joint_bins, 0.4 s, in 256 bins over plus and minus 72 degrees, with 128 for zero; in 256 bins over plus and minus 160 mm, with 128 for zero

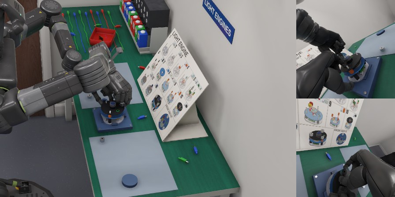R joints 123 4 -112 91 86 -96 132, 518 -21 85, 1 -3 -100, 64 -77 3, 11, tips 15 28 125, 16 66 125, 7 43 68, -10 42 59, -22 41 54. L joints 100 50 -108 131 5 -33 83, 463 24 61, 36 -40 -84, -57 62 -54, 28, tips 15 -17 125, 15 -77 125, 6 -44 75, -10 -40 66, -21 -39 60. Torso joints 180. Base. Camera 164 -1469 1246, 24 76 -60, 97 -25 8

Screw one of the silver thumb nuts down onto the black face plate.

129 137 129 140 116 140 108 31 128 128 128 128 128 128 128 128 130 128 128 131 128 128 130 128 128 128 128 128 128 128 69 128 128 128 128 128 128 128 128 128 128 128 128 128 128 128 128 128 128 128
